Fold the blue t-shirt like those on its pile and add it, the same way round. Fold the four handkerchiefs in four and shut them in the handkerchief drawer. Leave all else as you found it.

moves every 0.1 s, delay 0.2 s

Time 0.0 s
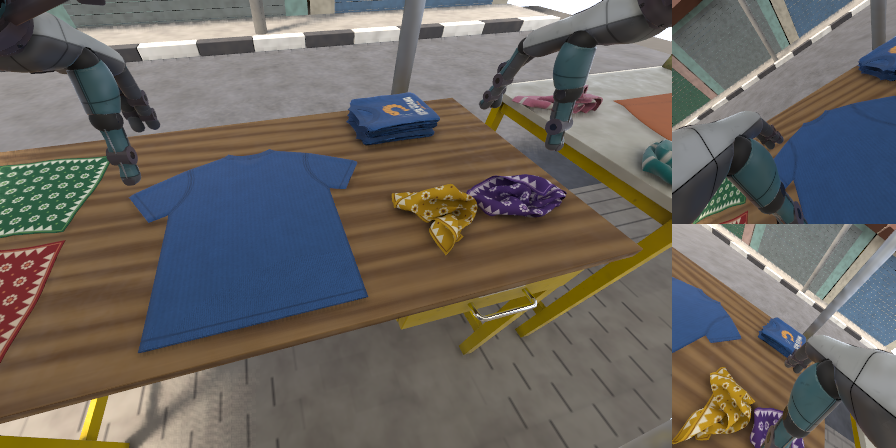C548 R579550358500600501469499595119t521486652i530630654m506630655e664475249 L432551338501600500531499405119t522514652i530370654m506370654e351534248 E482549

hold
E510500
E533499
E567499
E600498
E623498
E630498
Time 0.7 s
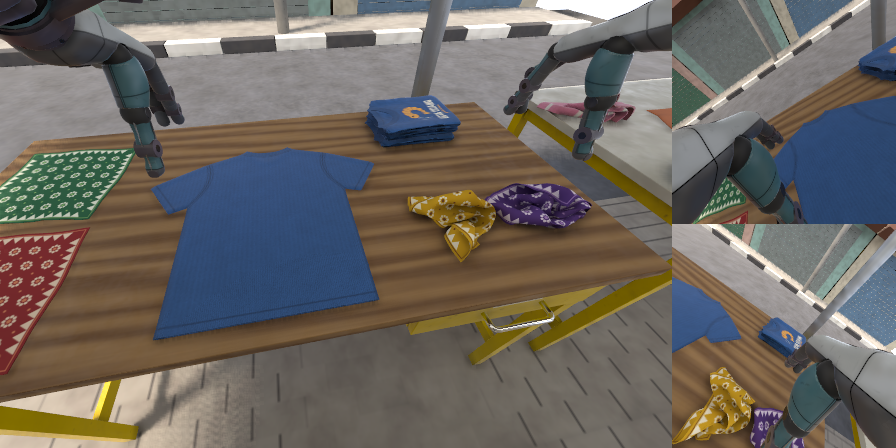C548 R592550349500600501479499598119t521486652i530630654m506630655e664475232 L443551345501600500521499402119t522514652i530370654m506370654e353534264 E488549

E621498
E596499
E560499
hold
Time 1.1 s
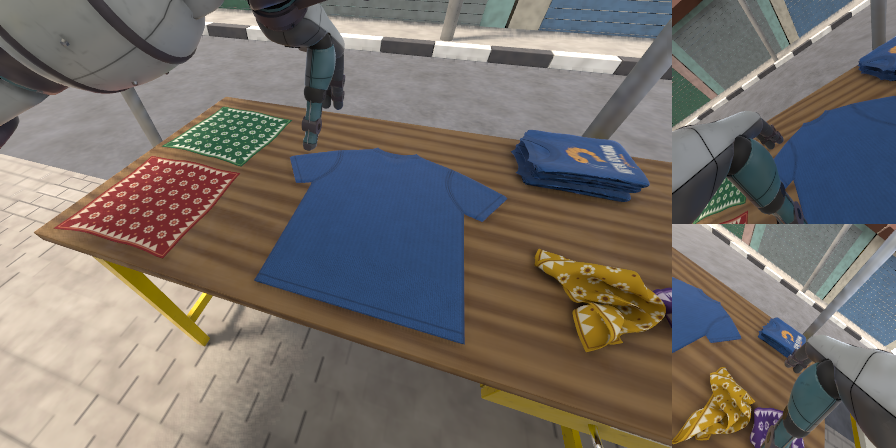C548 R638550290501600500530499595119t521486652i530630654m506630655e643475153 L507551361500600499470499405119t522514652i530370654m506370654e389535335 E518548

hold
hold
hold
hold
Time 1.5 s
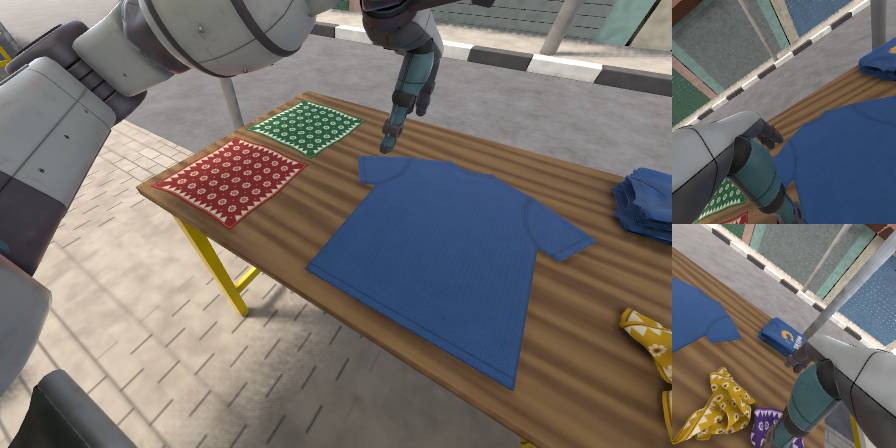C548 R647550261501600500549499587119t521486652i530630654m506630655e623475126 L533551357500600499451499413119t522514652i530370654m506370654e412535356 E530548

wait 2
Re506512497
Re512525494
Re515531494
Re515531496
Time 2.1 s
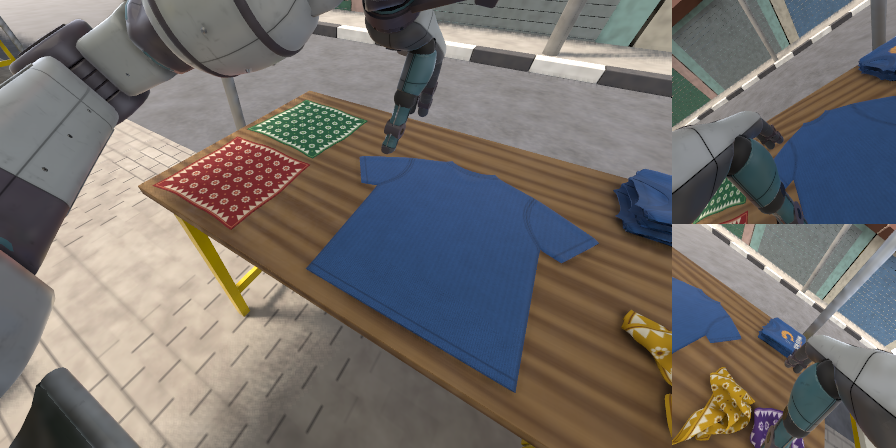C548 R647550261501600500549499587119t521486652i530630654m506630655e624476125 L533551357500600499451499413119t522514652i530370654m506370654e412535356 E530548

Re514531497
Re513531498
Re513531499
Re512529500
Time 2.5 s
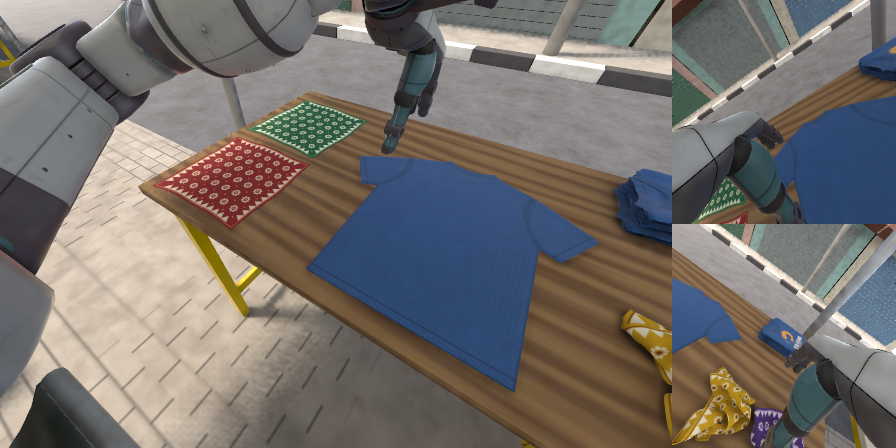C548 R647550261500600501550499587119t521486652i530630654m506630655e630489123 L533551357500600499451499413119t522514652i530370654m506370654e412535356 E530548

Re511527502
Re510526502
Re510526503
Re509524504
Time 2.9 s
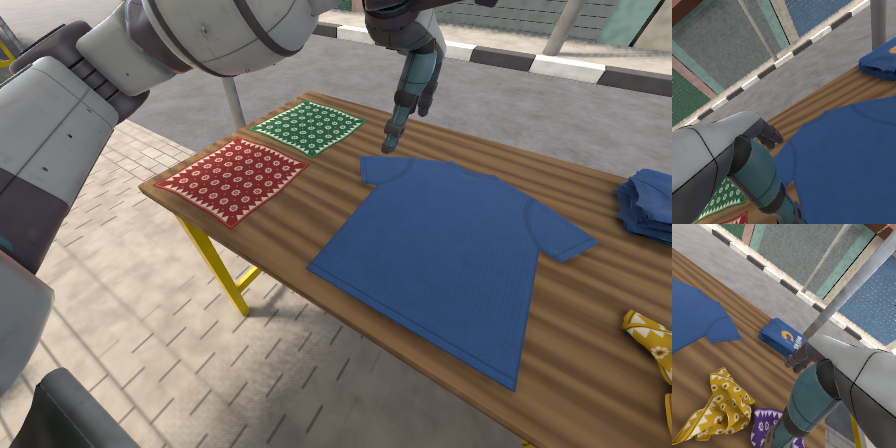C548 R647550261500600501550499587119t521486652i530630654m506630655e635501123 L533551357500600499451499413119t522514652i530370654m506370654e412535356 E530548

Re508522504
R495501502500499500500t500502501i500498501m500498500e508520506 L500501501500501500500t500498501i500502501m500502500
R478505510500494500500t500505501i500495501m500494500 L499504507500507500500t500495501i500505501m500506500
R460509517499488500500t500508501i500492501m500491500 L498509513500512500500t500492501i500508501m500509500
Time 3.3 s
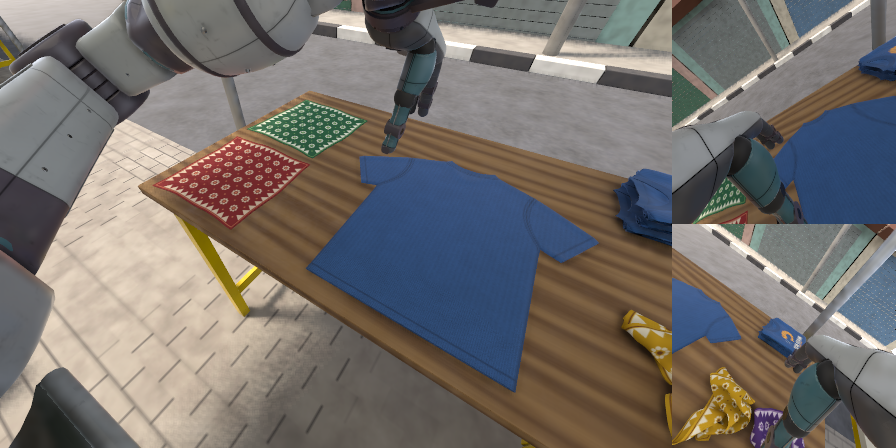C548 R647550261501600501549499587119t521486652i530630654m506630655e638511124 L533551357500600499451499413119t522514652i530370654m506370654e412535356 E530548

R451511520499486500500t500510501i500490500m500490500 L496511516500515500500t500490501i500510500m500510500
R451511521500486500500t500511500i500490500m500489500 L497511516500515500500t500490500i500510500m500511500
R452511520500486500500t500511500i500490500m500489500 L498510516500515499500t499489500i500510500m500511500
R452511520500486501500t500511500i500490500m500489500 L498511515500515499500t499489500i500510500m500511500
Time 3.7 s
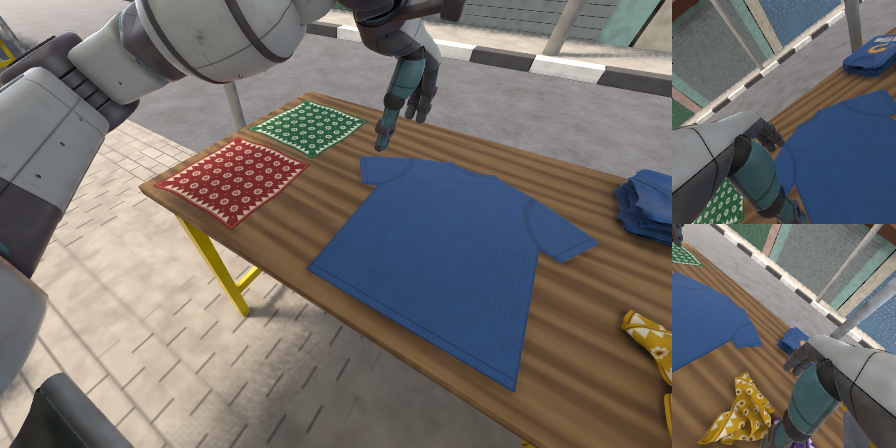C548 R631554267501600500535499594102t522496653i530619655m506620654e645522131 L532555362499600499436499423103t522504653i530381655m506380654e407537354 E530548

R451511521500486501500t500511500i500489500m500489500 L497511516500515500500t500489500i500511500m500511500
R451511521499486500500t500511500i500489500m500489500 L497511516500515500500t500489500i500511500m500511500
R451510521499486500500t500510500i500489500m500489500e513542560 L497510516500515499500t500490500i500511500m500511500
R451511520499486501500t500510500i500489500m500489500 L497510516500515499500t500490500i500511500m500511500e489505495
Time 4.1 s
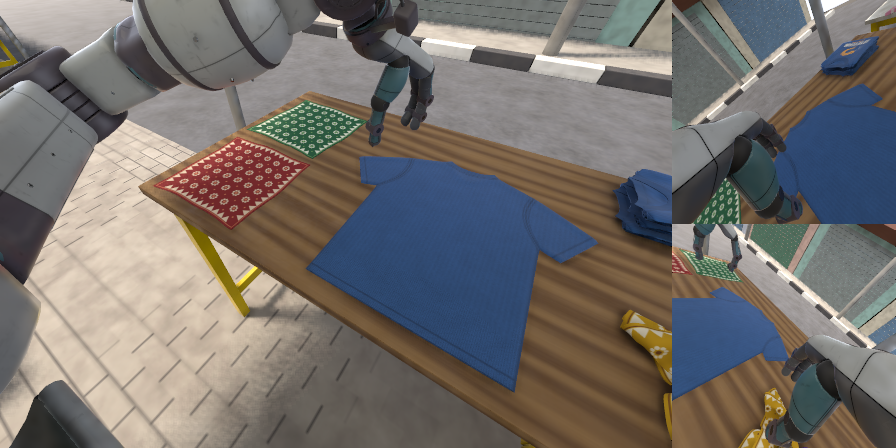C548 R611558276500600501515499599075t522510653i530605655m506606654e653544150 L531559369499600500421499439076t521490653i530395655m506394654e402541352 E530548

R451510520500486501500t500509500i500489500m500489500 L497510515500515499500t500491500i500511500m500511500
R451510520500485500500t500509500i500489500m500489500 L498510515500515500500t500491500i500505500m500505500
R451511520500485500500t500509500i500494500m500495500 L498511515499515500500t500492500i500505500m500505500
R451511520500486500500t500508500i500495500m500495500 L498511516499515500500t500499500i500504500m500502500
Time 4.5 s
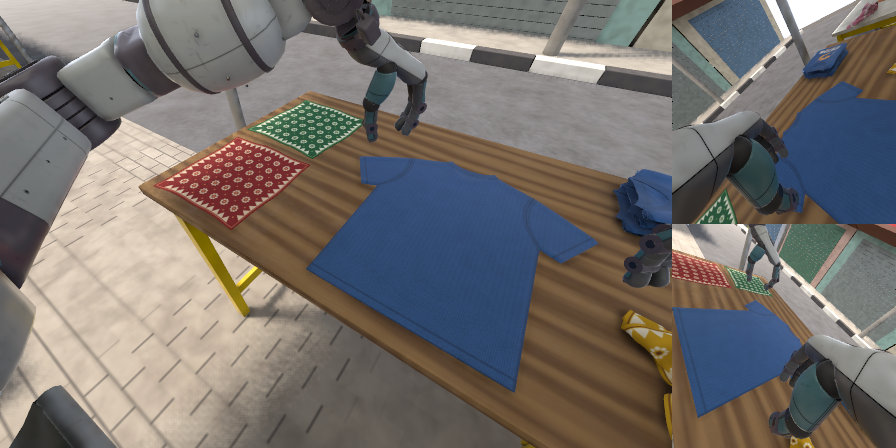C548 R590563284500600501495499600050t522522653i530592655m506592655e657559176 L530564375500600500409500458050t521479653i530408655m506408654e398544351 E530548

R451511520500486501500t500502499i500496499 L497511516500514499500t501491498i500510498m500506499
R451510520500486501500t501509498i500491498m500494499 L497510515500514499500t500499500i500501500m500502500
R452511520500486501500t500501500i500499500m500499500 L497510515500515500500t500496500i500502500
R452511520500486500500t500504500i500498500m500499500 L498510515500515500500t500502501i500496501
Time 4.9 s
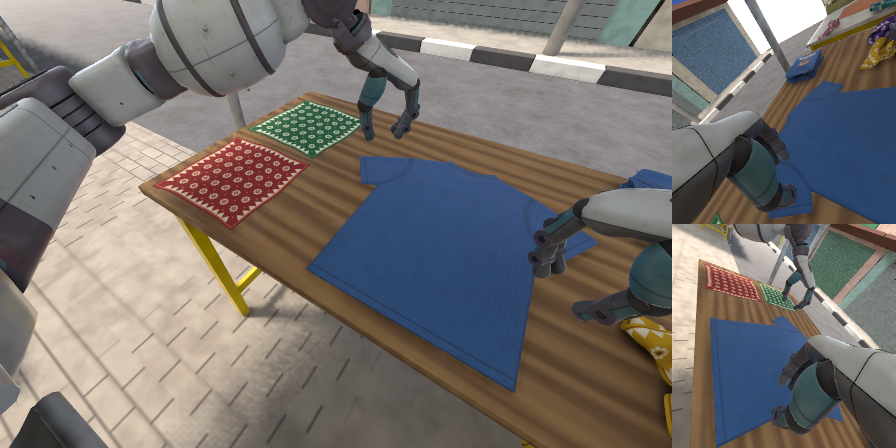C548 R570567292500600500474500597035t522529653i530584654m506586655e654570201 L529568382500600500402500478037t522471653i530416654m506412654e398546350 E530548

R452511520500486500500t499497501i500504501m500502500 L498511515500515500500m500499500
R451510520501486501500m500501500 L498511515500515500500e510503504
R451510520501486501500 L497510515500515500500t500501500
R451511519500486501500t500499500 L498510515500515500500
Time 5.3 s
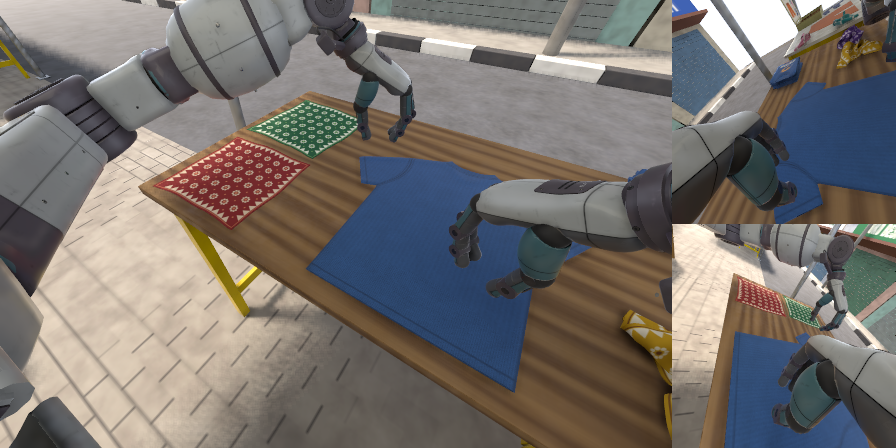C548 R550572301501600499455501590032t522532653i530583654m506585654e646577225 L528572388500600500400500500039t522471653i530413655m506412654e401550351 E530548

R451511519500486501500 L498510516500515500500
R451511520501486501500 L498511516500515500500
R452510520501486501500 L497510516501514500500
R452510520501486501500 L497510515501514501500
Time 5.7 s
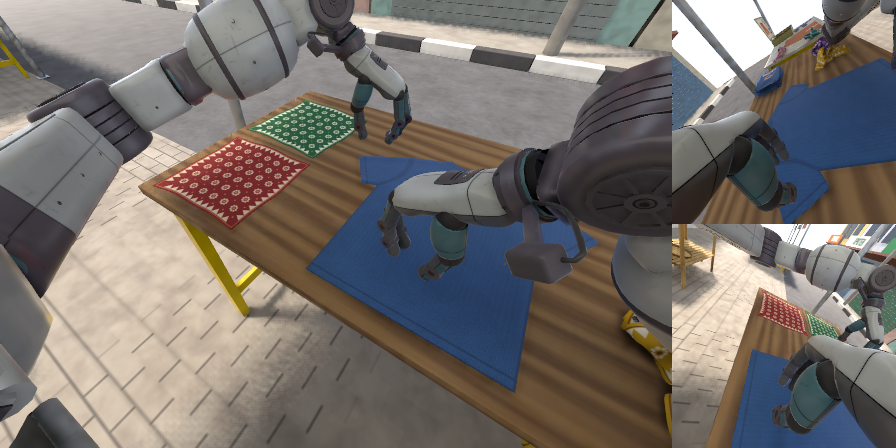C548 R529577309500600499438501579034t521531653i530585655m506585654e635582246 L527576394500600499402501522040t521472653i530412655m506412654e406551353 E530548

R452510520501486501500 L498510515500515501500
R455512518500487501500 L498512514500514501500
R467517514500490501500 L499517512500511500500
R478522509501493501500 L499521509500508500500e509504502
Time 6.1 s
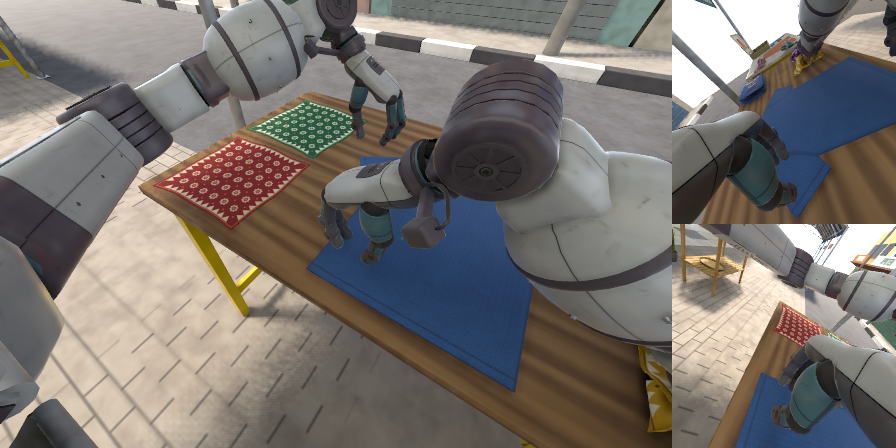C548 R509581317500600500423500564034t521530653i530585655m506585654e621585262 L526581401500600500409500543040t521472653i530412655m506412654e414554355 E530548

R485525505501495501500 L499523506500506501500
R488526504499495502500 L501523507501505501500
R505502503500500501500 L505504503500500501500
hold
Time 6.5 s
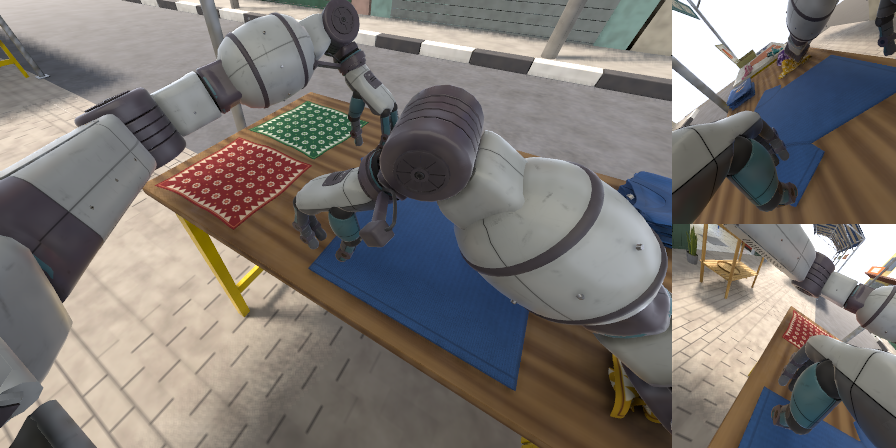C547 R501588322502600502418501557034t521531653i530585655m506585654e615588269 L526589405501600500415501553040t521472653i530412655m506412654e420556357 E530548

R507499501499501501500
L506505503499500501500
hold
R505503504
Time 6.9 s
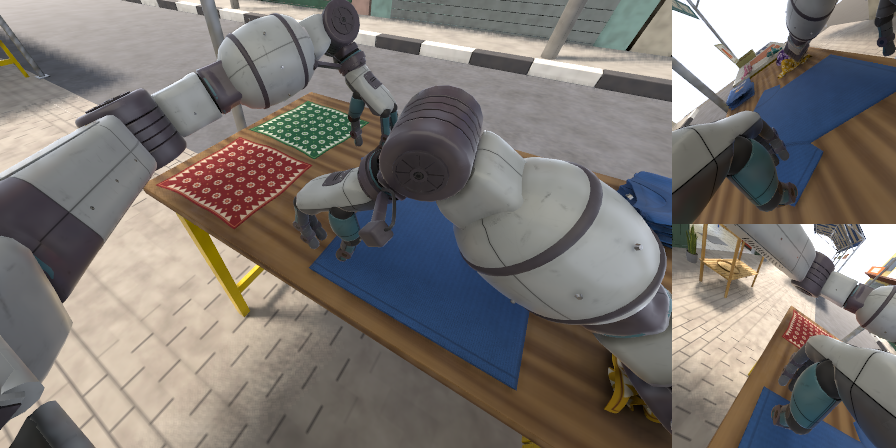C547 R502587322502600502418501557034t521530653i530585655m506585654e615588269 L526588404500600500415500552040t521472653i530412655m506412654e420556357 E530548

Re504493500
Re508487501
R504501503500500500500e511483501
Re508487500
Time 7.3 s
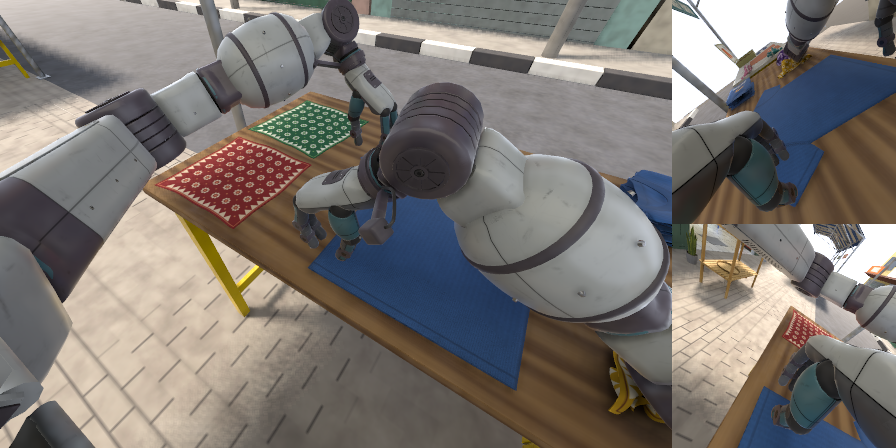C547 R501587322502600501418501557034t521531653i530585655m506585654e614587268 L525588404500600499415500552040t521472653i530412655m506412654e419556356 E530548

hold
hold
hold
R501501501
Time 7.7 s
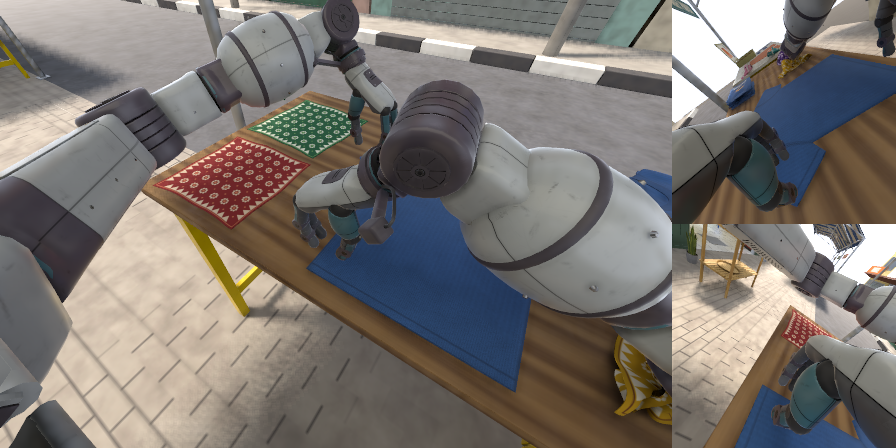C547 R501587322502600502418501557034t521531653i530585655m506585654e617582269 L525588404500600500415500552040t521472653i530412655m506412654e419556356 E530548

Re505491501
Re512477501
Re516468501
R500500500e516465501
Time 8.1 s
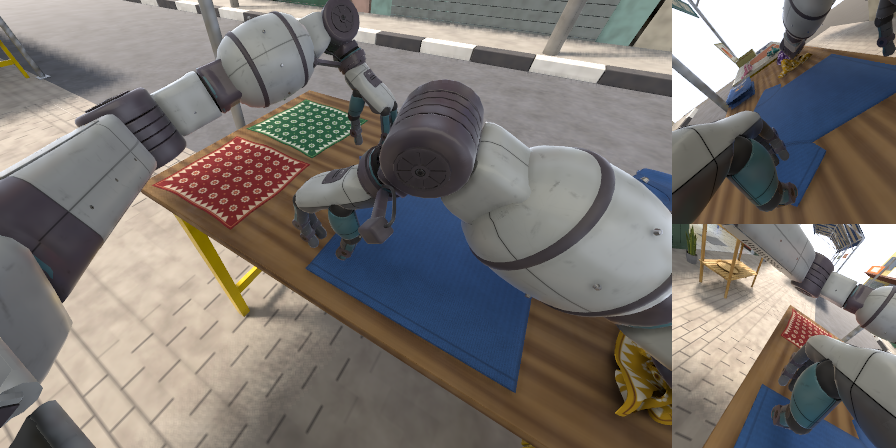C548 R501586322502600501418501557034t521531653i530585655m506585654e617580269 L525588404500600499415500552040t521472653i530412655m506412654e418556356 E530548

Re515465500
Re513464500
Re511464500
Re510464500
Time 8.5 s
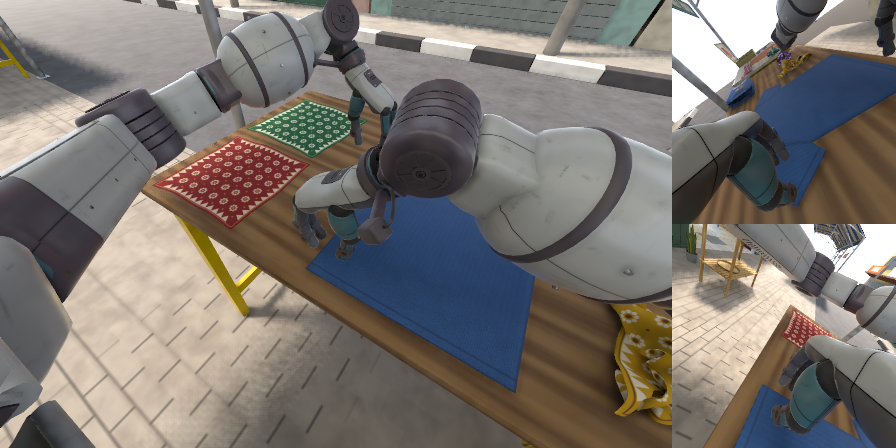C548 R501587322502600501418501557034t521530653i530585655m506585654e624566269 L525588404500600499415500552040t521472653i530412655m506412654e418556356 E530548

Re509464499
Re507464499
Re506463499
Re504470499
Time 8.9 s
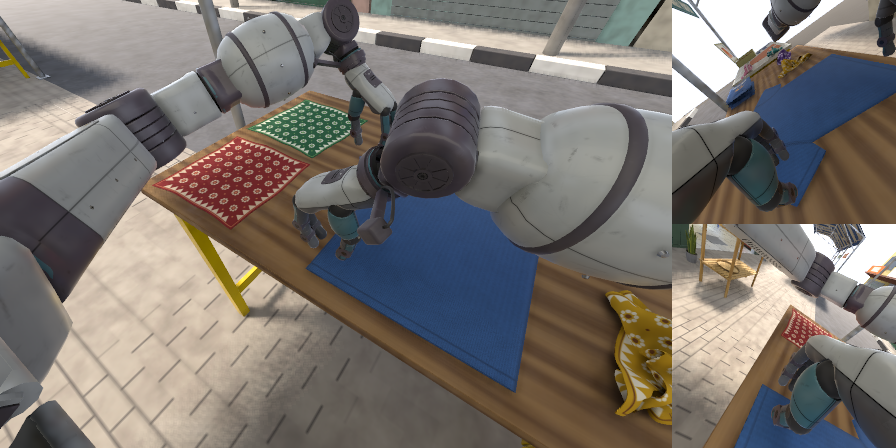C548 R501587322502600501418501557034t521530653i530585655m506585654e628551270 L525588404500600499415500552040t521472653i530412655m506412654e418556356 E530548

hold
hold
hold
hold
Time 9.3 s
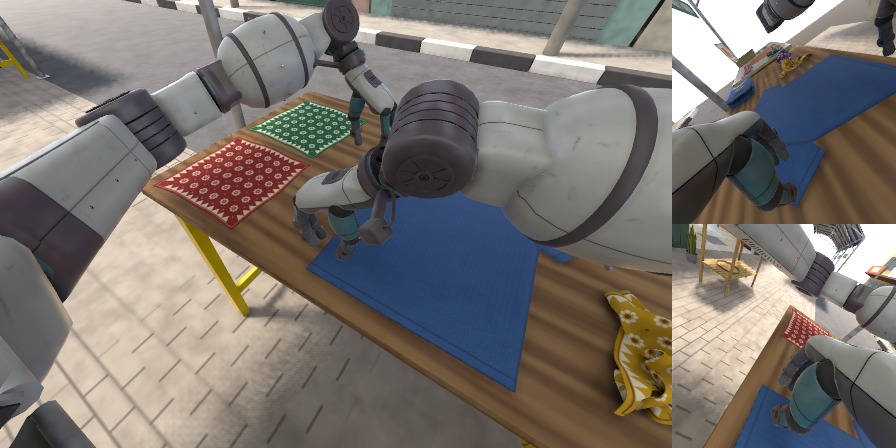C548 R501587322502600501418501557034t521530653i530585655m506585654e630539270 L525588404500600499415500552040t521472653i530412655m506412654e418556356 E530548

hold
R500501500 L500501500
hold
Re500497499 Le500498499
Re499494498 Le500495498
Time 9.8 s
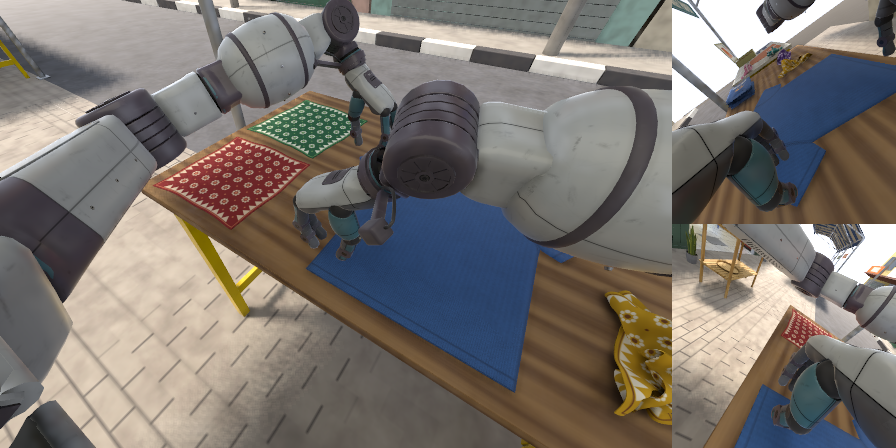C548 R501587322502600501418500557034t521530653i530585655m506585654e630539270 L525589404500600499415500552040t521472653i530412655m506412654e418556356 E530548

R500501500e499494498 Le500493498
Re499495497 Le500493498
Re499495497 L500502500e500492497
Re499493496 Le500490497
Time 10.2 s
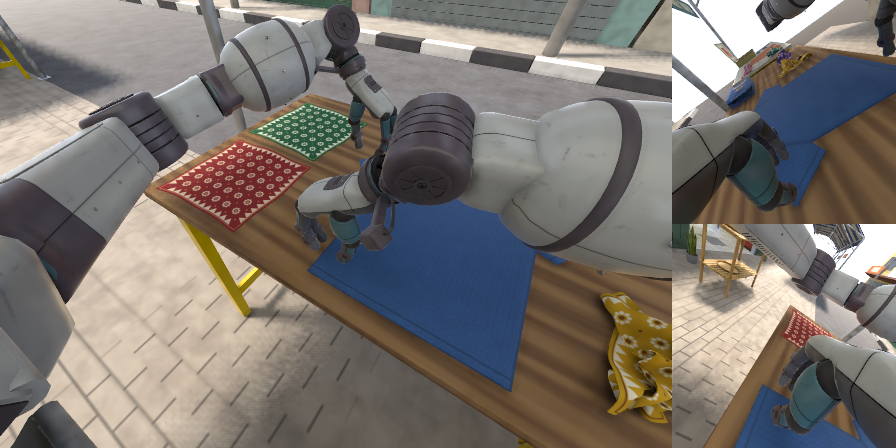C548 R502590323502600501418501557034t521530653i530585655m506585654e630541270 L526592405500600499415500552040t521472653i530412655m506412654e419557356 E530548

Re499492496 Le500490496
Re498491496 Le501489496
Re498491496 Le501488496
Re498492496 Le501487496
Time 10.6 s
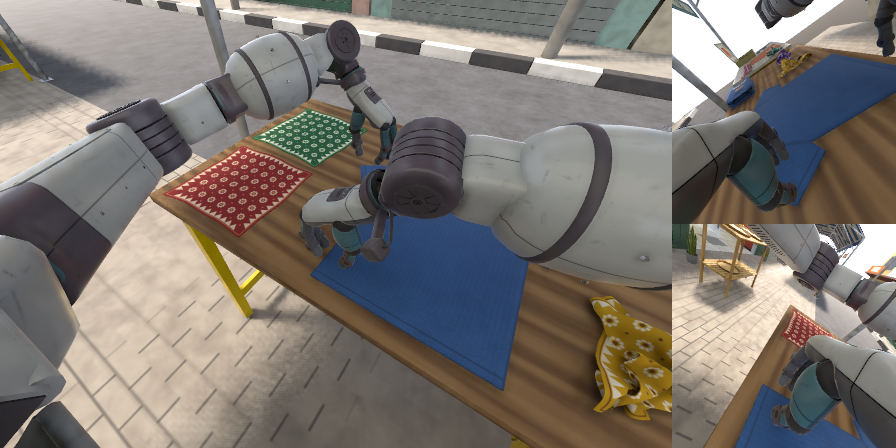C548 R502597324502600501418501557034t521530653i530585655m506585654e630545270 L526599406500600499415500552040t521472653i530412655m506412654e420560356 E530548

Re498491496 Le501487496
Re498490496 L500501500e501487496
R500501499e498490496 Le501487496
Re498490496 Le501487496
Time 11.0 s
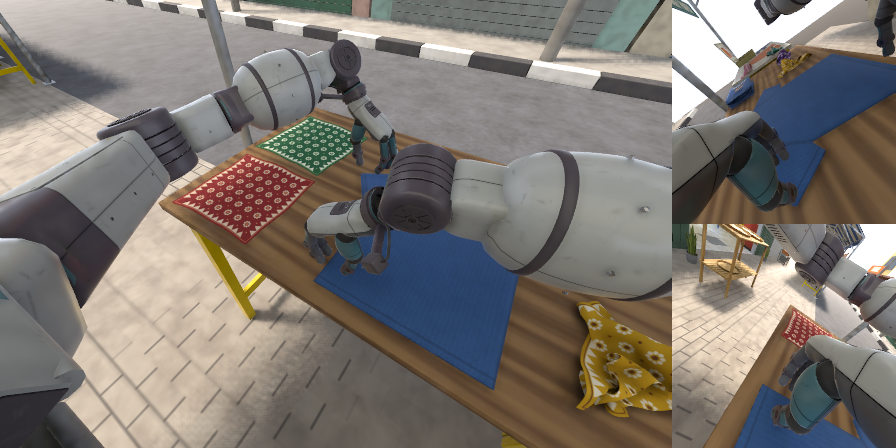C548 R504606326502600501418501557034t521530653i530585655m506585654e631550270 L528608408500600499415500552040t521472653i530412655m506412654e421564357 E530548

Re498490496 Le502487496
Re497490496 Le502487496
Re497490496 Le503487496
R499500500e497489496 Le503487496
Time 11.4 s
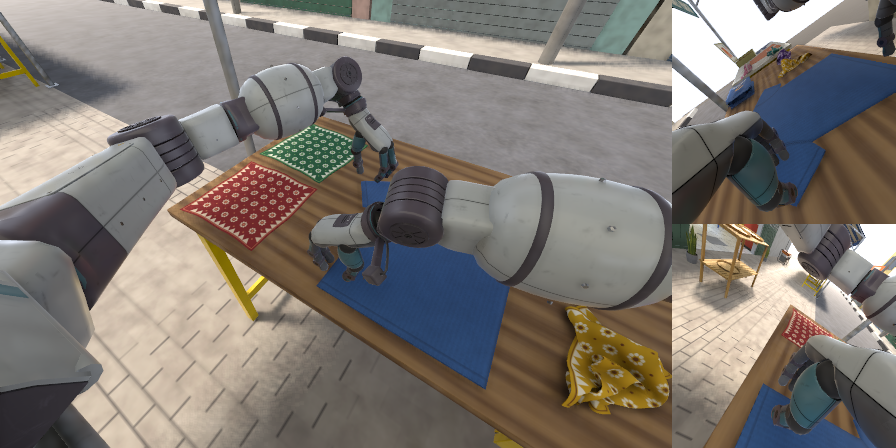C548 R505615328502600501418501557034t521530653i530585655m506585654e631554270 L529617410500600499415500552040t521472653i530412655m506412654e423567357 E530548

Re497488496 L500499500e503486496
R500500500e497488495 Le503485496
Re496487495 Le504485495
Re497488495 L500500500e504486496
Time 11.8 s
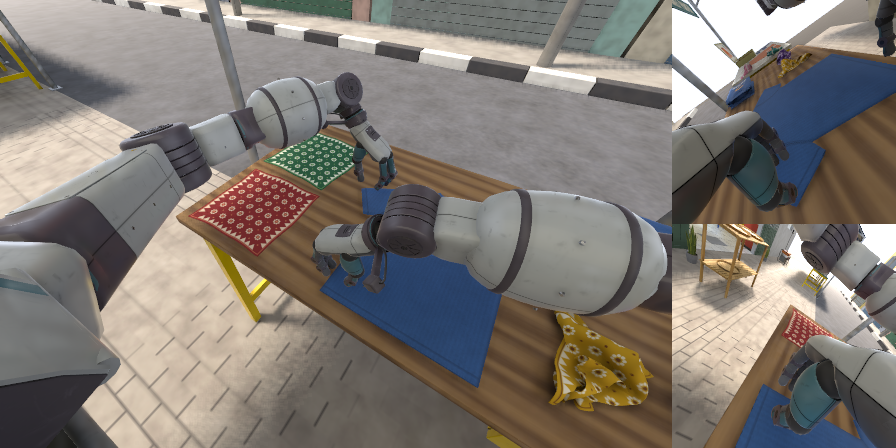C548 R506624330502600501418501557034t521530653i530585655m506585654e631559271 L530626412500600499415500552040t521472653i530412655m506412654e426571357 E530548

R500499500e497490496 Le503489497
Re498494497 L500500500e502493497
Le501494498
hold
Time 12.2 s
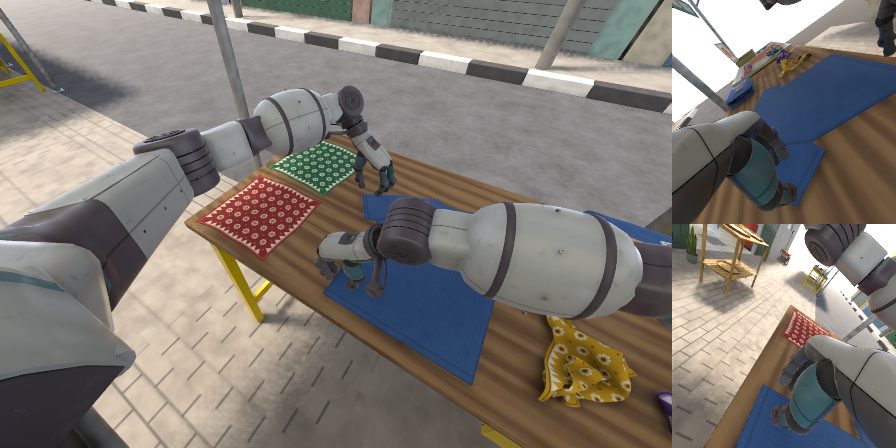C548 R507632332501600501418501557034t521530653i530585655m506585654e631562271 L531634414500600499415500552040t521472653i530412655m506412654e429573358 E530548

hold
hold
hold
hold
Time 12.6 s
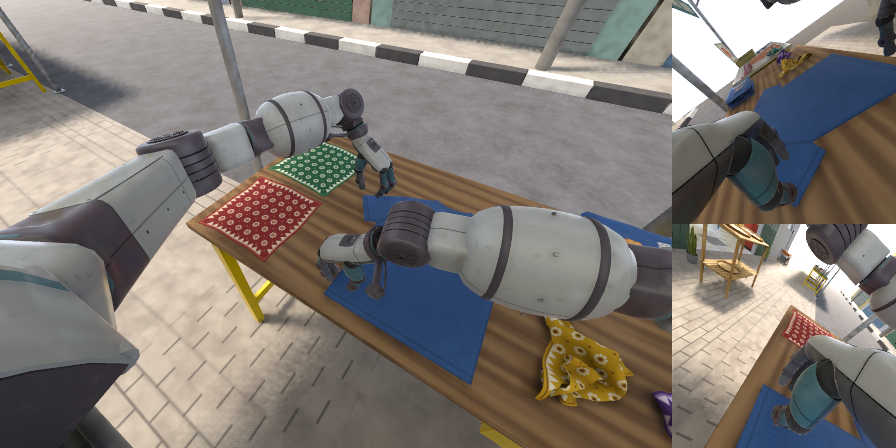C548 R507634333501600501418501557034t521530653i530585655m506585654e631562271 L532635415500600499415500552040t521472653i530412655m506412654e430574358 E530548

hold
R499506500500499500500 L501505500
R499512501 L503510499500501500500
R498516501500498501500 L504514499500502500500
R498516502500498501500 L505513500
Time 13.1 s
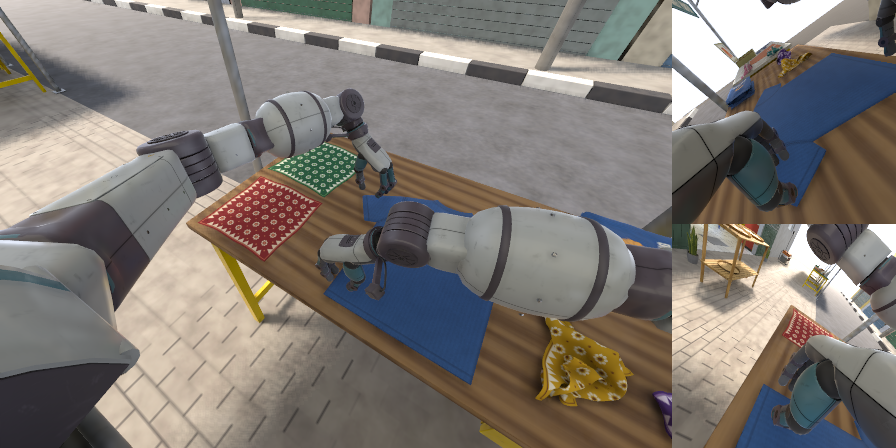C548 R507635333501600501418501557034t521530653i530585655m506585654e630563271 L532637415500600499415500552040t521472653i530412655m506412654e430574358 E530548

R498516501 L504513499501501500500
R499515501499499500500e496504501 L503512499501501500500
R499509500 L501508500
hold
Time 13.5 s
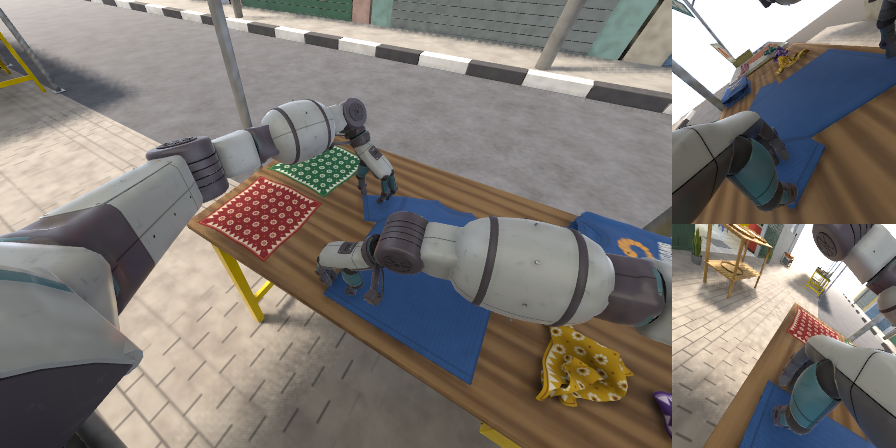C548 R506642334501600501417500555034t521530653i530585655m506585654e629567271 L533642414500600500416500554040t521472653i530412655m506412654e432576358 E530548

hold
hold
hold
R500500500
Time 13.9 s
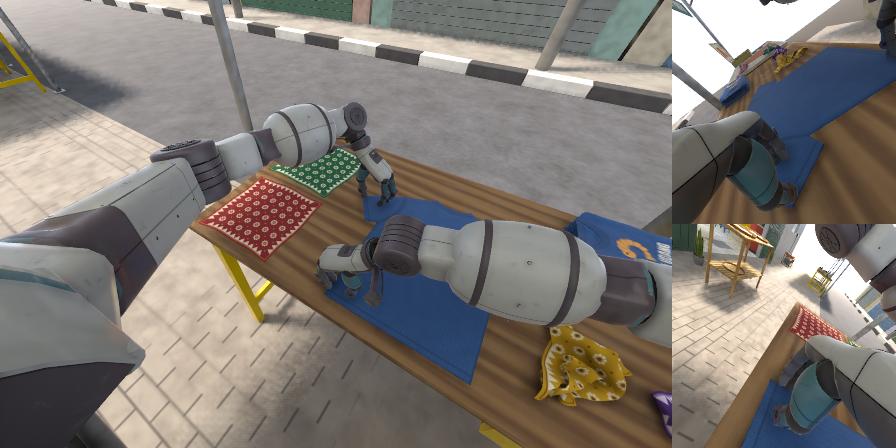C548 R506644334501600500416500555034t521530653i530585655m506585654e628568272 L534645415500600500416500554040t521472653i530412655m506412654e433578357 E530548

R500501500 L500500500
R500502500 L501502500
R500503500 L501503500
R500503500 L500504500
R500503500 L500503500
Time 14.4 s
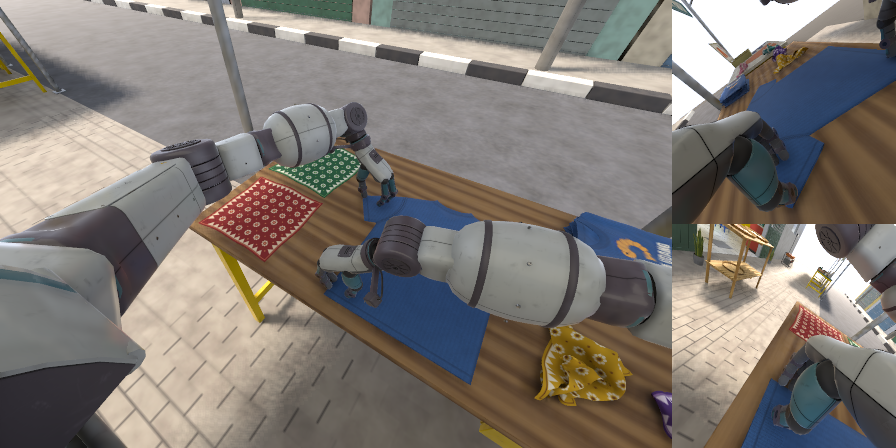C548 R506645334501600500416500555034t521530653i530585655m506585654e628568272 L534645415500600500416500554040t521472653i530412655m506412654e434578358 E530548

R499503500 L500503500
R499503500500499501500 L500503500
R500503500 L500503500
R501503500 L501503500
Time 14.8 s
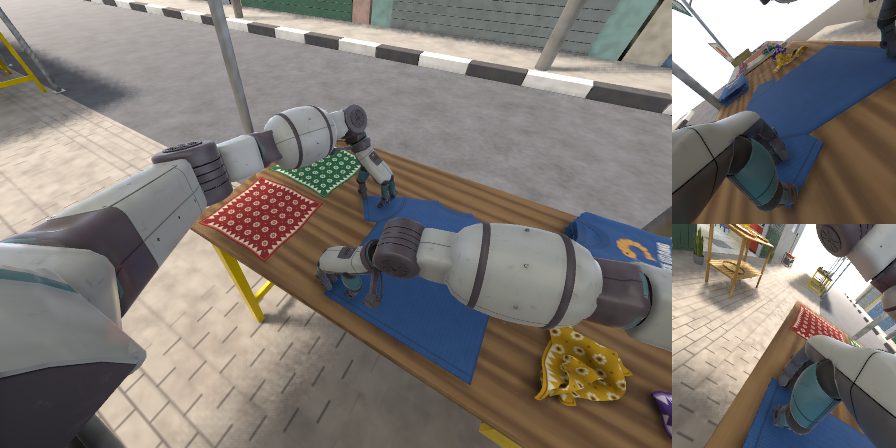C548 R506646334501600500416500554034t521530653i530585655m506585654e628569271 L534646415500600500416500554040t521472653i530412655m506412654e434578357 E530548

R500503500 L501503500
R500504500 L500504500
Ri500501500 L499504501
R500503500 L500505501
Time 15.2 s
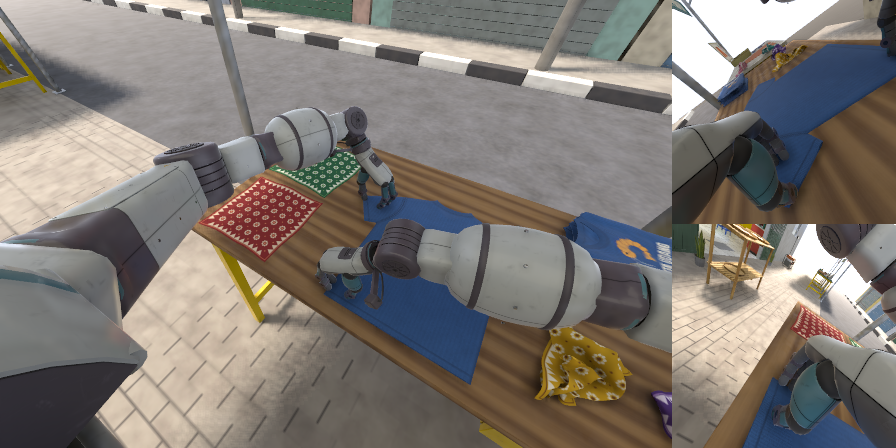C548 R506647334500600500416500554034t522530653i530585654m506585654e628570271 L534648415500600500416500554040t521472653i530412655m506412654e434579357 E530548

hold
L500504501499501500500i500499500
Rm500500501
hold
